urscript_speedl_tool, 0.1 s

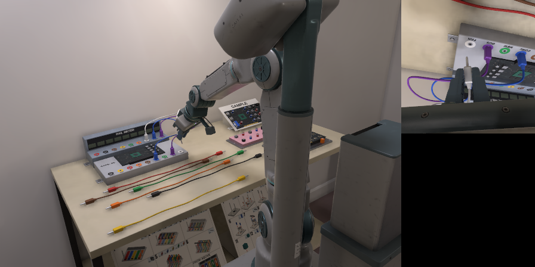R -91 465 1099, -38 79 49, -66 14 -74, 11. Base. Camera 570, -2 39 92, 100 5 0

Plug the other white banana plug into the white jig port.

speedl(in_tool([0.020, 0.005, 0.031, 0.20, -0.40, 0.65]), a=5)
rq_move(255)
set_base([0.000, 0.000, 0.00])
